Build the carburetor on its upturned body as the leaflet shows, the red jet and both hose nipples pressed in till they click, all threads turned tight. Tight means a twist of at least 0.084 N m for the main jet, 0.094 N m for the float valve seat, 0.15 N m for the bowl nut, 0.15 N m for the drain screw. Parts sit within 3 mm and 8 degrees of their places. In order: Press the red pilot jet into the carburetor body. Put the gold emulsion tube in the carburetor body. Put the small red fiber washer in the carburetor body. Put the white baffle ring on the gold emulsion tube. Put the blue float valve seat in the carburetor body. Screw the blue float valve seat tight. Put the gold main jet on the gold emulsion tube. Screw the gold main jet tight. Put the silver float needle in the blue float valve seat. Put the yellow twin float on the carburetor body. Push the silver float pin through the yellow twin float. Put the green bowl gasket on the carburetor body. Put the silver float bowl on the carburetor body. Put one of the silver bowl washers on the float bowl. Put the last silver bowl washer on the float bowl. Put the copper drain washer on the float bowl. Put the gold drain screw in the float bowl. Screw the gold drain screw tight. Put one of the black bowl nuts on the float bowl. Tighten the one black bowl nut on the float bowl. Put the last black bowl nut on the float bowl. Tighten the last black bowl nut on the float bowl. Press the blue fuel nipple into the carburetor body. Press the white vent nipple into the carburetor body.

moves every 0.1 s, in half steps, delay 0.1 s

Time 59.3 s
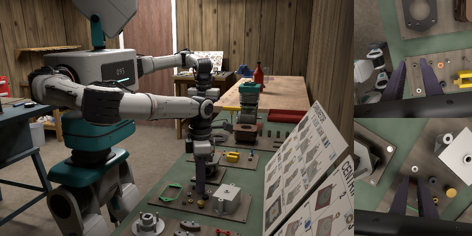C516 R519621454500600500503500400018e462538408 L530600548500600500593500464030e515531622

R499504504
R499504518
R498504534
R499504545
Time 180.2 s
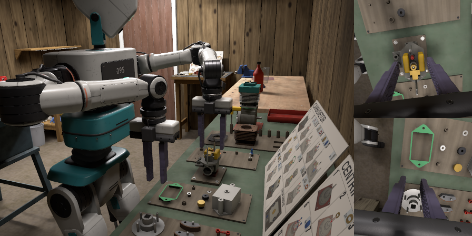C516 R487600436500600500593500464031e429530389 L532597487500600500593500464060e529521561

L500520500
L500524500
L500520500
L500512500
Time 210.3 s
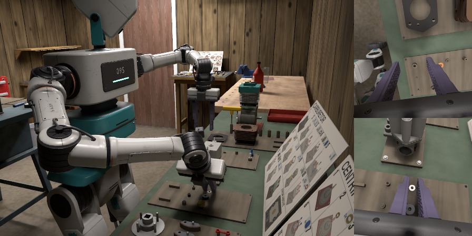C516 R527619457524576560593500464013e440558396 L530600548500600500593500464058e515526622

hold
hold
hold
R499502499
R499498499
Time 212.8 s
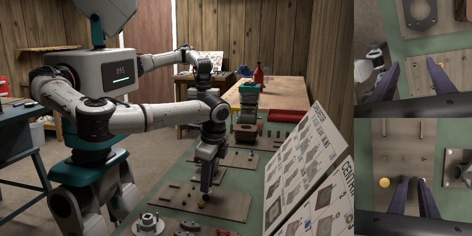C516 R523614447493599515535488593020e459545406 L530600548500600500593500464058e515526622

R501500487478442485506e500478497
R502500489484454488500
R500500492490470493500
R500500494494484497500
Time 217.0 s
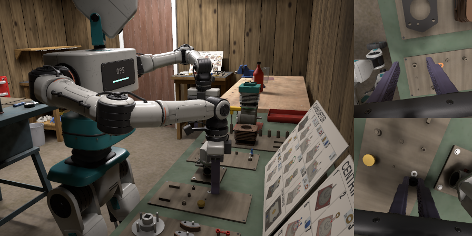C516 R531620453500600500524500597017e467545415 L530601548500600500593500464058e515526622

R498500496500538500500
R498500496500538500500
R497500494500538500500
R497500494500536500500
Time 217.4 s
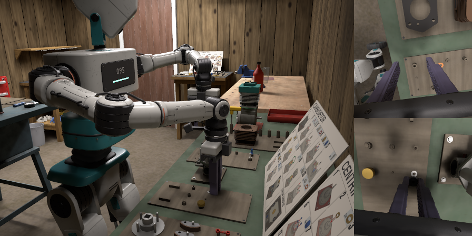C516 R530620452500600500551500586017e466545414 L530601548500600500593500464058e515526622

R496500496500536500500
R496500496500538500500
R496498496500538500500
R496498496500538500500
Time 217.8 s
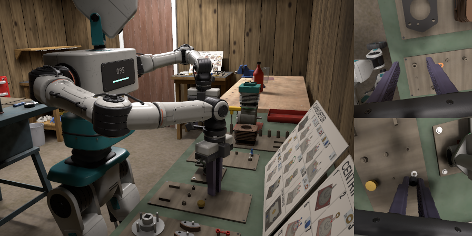C516 R530620451500600500573500568017e466546413 L530600548500600500593500464058e515526622

R496500496500538500500
R494500497500536500500
R494500497500536500500
R496500499500538500500
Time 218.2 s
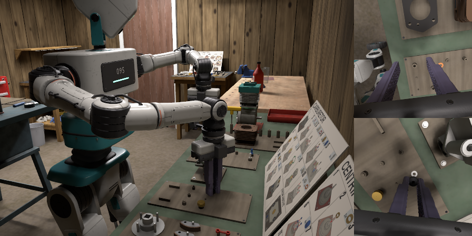C516 R528620451500600500589500545017e465546412 L530600548500600500593500464058e515526622

R496500499500536500500
R497498497500522500500
hold
hold
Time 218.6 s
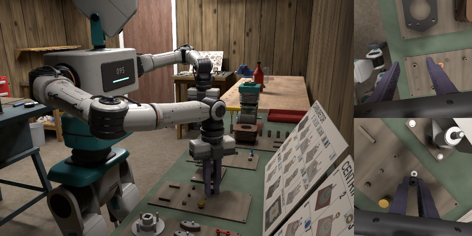C516 R528620450500600500596500529017e464546411 L530600548500600500593500464058e515526622

hold
R499500501500506500500
R497502500500512500500
R496502502500518500500
R496500502500522500500
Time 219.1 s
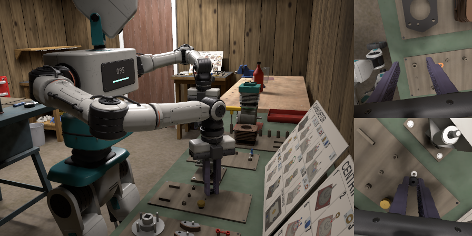C516 R527620450500600500597500523017e464547411 L530600548500600500593500464058e515526622

R494500503500526500500
R494500503500528500500
R499500501500520500500
R500500500
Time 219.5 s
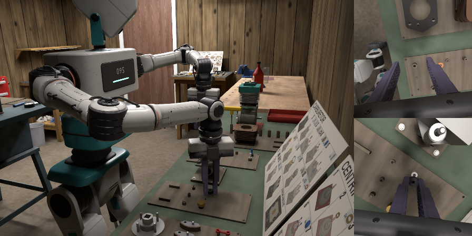C516 R527620451500600500600500504017e463547411 L530600548500600500593500464058e515526622

hold
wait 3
R500502500500502500500
R499502501500516500500
R496500502500530500500
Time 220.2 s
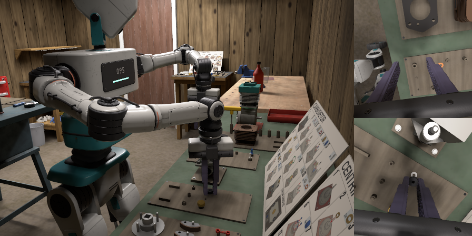C516 R527620451500600500600500500017e463547411 L530600548500600500593500464058e515526622

R494500503500536500500
R494500503500538500500
R494500503500538500500
R497500503500538500500
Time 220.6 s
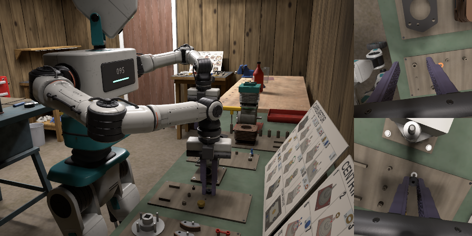C516 R525620451500600500596500473017e463548410 L530600548500600500593500464058e515526622

R497500503501536499500
R497500503501536499500
R497500503500538500500
R496498504500538500500
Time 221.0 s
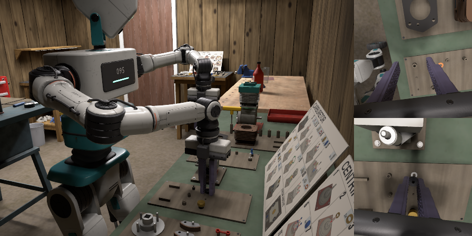C516 R524620451500600500585500447017e462548410 L530600548500600500593500464058e515526622

R497498506500538500500
R499500504500538500500
R499500504500536500500
R499500504501536499500
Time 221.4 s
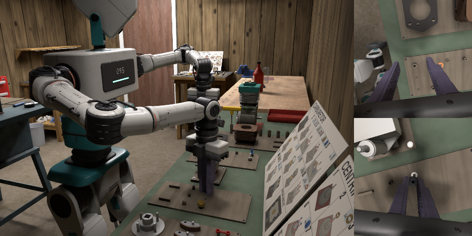C516 R524620452500600499566500425017e462549410 L530600548500600500593500464058e515526622

R499498504501538499500
R499498504501538499500
R500500506500538500500
R500500506500534500500
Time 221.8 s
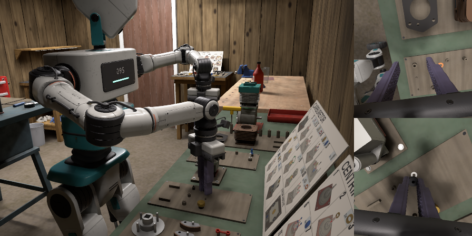C516 R523620453500600500542500409017e462550410 L530600548500600500593500464058e515526622

R500500503500520500500
hold
hold
hold
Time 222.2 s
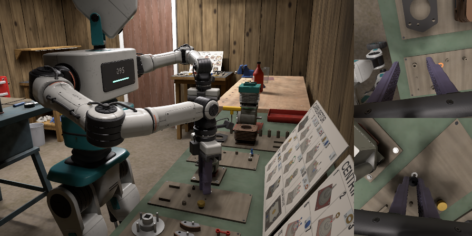C516 R523620454500600500530500405017e462550410 L530600548500600500593500464058e515526622

hold
hold
hold
hold
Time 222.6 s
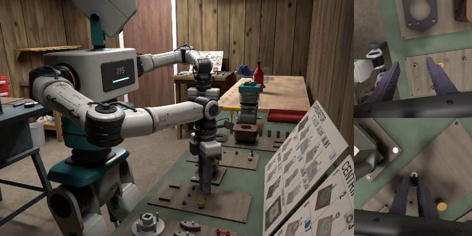C516 R523620454500600500530500405017e462550410 L530600548500600500593500464058e515526622

hold
hold
hold
hold
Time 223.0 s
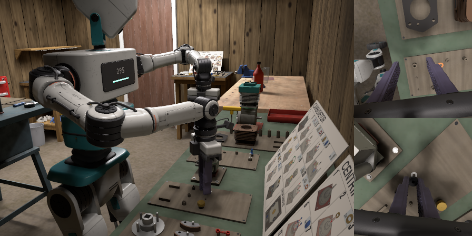C516 R523620454500600500530500405017e462550410 L530600548500600500593500464058e515526622

R500500503501518499500
R502500504501534499500
R500498506500538500500
R500498506500538500500
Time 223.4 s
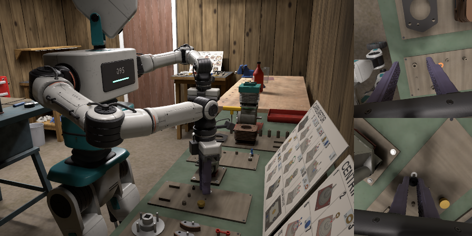C516 R523620454500600500515500401017e462551410 L530600548500600500593500464058e515526622

R502500504500538500500
R502500504500538500500
R503500506499538499500
R503500506499536499500
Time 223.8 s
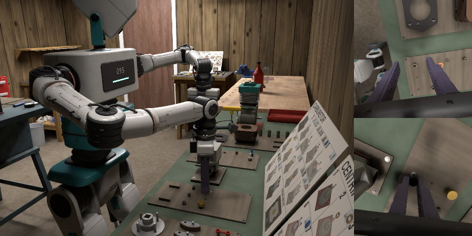C516 R523620455500600500485500401017e462552411 L530600548500600500593500464058e515526622

R503500506500536500500
R503500506500538500500
R503500506500538500500
R503498503500538500500
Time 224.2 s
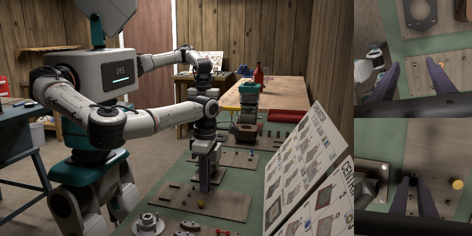C516 R523620456500600500458500409017e463553412 L530600548500600500593500464058e515526622

R503498503499538499500
R503500503499538499500
R503500503500536500500
R504500501500536500500
